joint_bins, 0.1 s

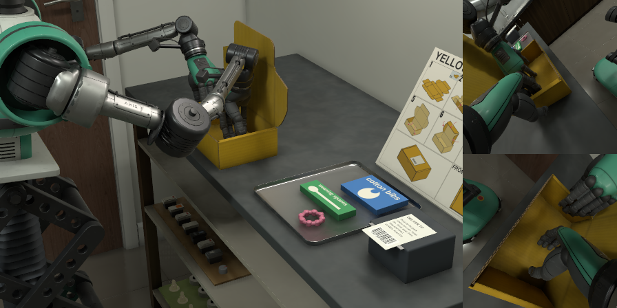R joints 65 16 -58 74 64 -89 -44, 526 -42 850, 0 -38 -92, 1 92 -38, 55, tips 15 11 125, 20 81 126, 5 82 125, -12 82 122, -28 85 109. L joints 49 33 -36 85 84 -84 -60, 511 121 871, 1 -7 -100, 1 100 -7, 26, tips 15 -26 125, 21 -67 125, 4 -68 125, -12 -68 122, -28 -70 109. Torso joints 250. Base. Camera -211 -1598 1679, 38 81 -45, 90 -44 -3

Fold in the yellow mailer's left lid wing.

128 128 128 128 128 128 128 184 128 128 128 128 129 127 127 128 128 128 128 128 128 128 128 123 130 139 127 139 132 124 69 128 128 128 128 128 128 128 128 128 128 128 128 128 128 128 128 128 128 128
